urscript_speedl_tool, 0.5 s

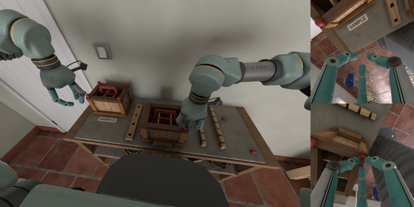R 137 377 242, 0 100 0, -30 0 -96, 16, tips 0 -16 147, 14 8 147, -15 8 147. L -333 303 314, 0 100 0, 99 0 -13, 26, tips 0 21 147, 18 -11 147, -18 -10 147. Base. Camera 567, 0 72 70, 100 0 0

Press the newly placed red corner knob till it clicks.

speedl(in_tool([0.000, 0.000, 0.000, 0.00, 0.00, 0.00]), a=5) # right
rq_move(255) # right
set_thumb([0.000, 0.016, 0.000]) # right
set_index([-0.013, -0.008, -0.001]) # right
set_middle([0.016, -0.008, 0.001]) # right
speedl(in_tool([0.000, 0.000, 0.000, 0.00, 0.00, 0.00]), a=5) # left
rq_move(208) # left
set_thumb([0.000, 0.000, 0.000]) # left
set_index([0.000, 0.000, 0.000]) # left
set_middle([0.000, 0.000, 0.000]) # left
set_base([0.000, 0.000, 0.000])
